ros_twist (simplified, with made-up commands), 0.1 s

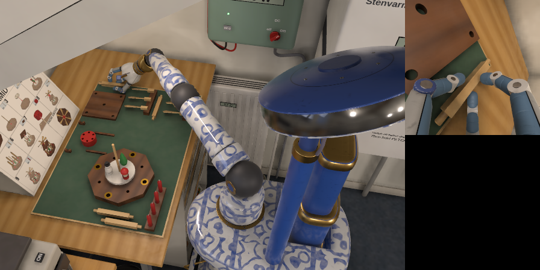R 658 -501 830, 75 0 -66, 33 -87 38, 28, tips 0 -21 146, 19 11 146, -19 11 146. Base. Camera 52 721 2062, 12 -63 -77, -98 -19 0

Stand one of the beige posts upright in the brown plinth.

twist: {linear: {x: 0.000, y: 0.000, z: 0.000}, angular: {x: 0.00, y: 0.00, z: 0.00}}
gripper: {position: 0.020}
thumb: {thumb_x: 0.000, thumb_y: 0.022, thumb_z: -0.001}
index: {index_x: -0.020, index_y: -0.010, index_z: 0.000}
middle: {middle_x: 0.021, middle_y: -0.011, middle_z: -0.001}
cmd_vel: {linear: {x: 0.000, y: 0.000}, angular: {z: 0.00}}
